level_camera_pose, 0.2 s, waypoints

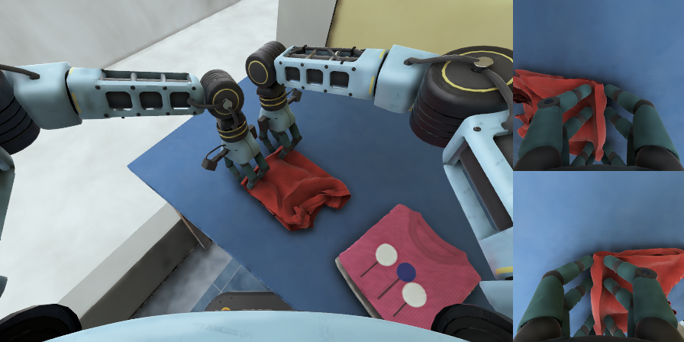R 67 456 378, 20 97 -16, 70 -26 -67, 12, tips 19 -14 131, 19 15 131, -19 15 131, -19 -15 131. L -16 457 290, 21 97 -16, -70 26 66, 15, tips 19 14 131, 19 -17 131, -19 -16 131, -19 15 131. Base. Head 0 56. Camera 478, 0 83 56, 100 0 0
R517614345520597484570474433012t500500500i500500500m500500500r500500500 L496614322521597484430526566015t500500500i500500500m500500500r500500500 B500500500 E500500

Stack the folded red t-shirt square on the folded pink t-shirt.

R517614345520597484570474433003t500505500i500494500m500495500r500505500 L496614322521597484430526566005t500494500i500506500m500504500r500495500
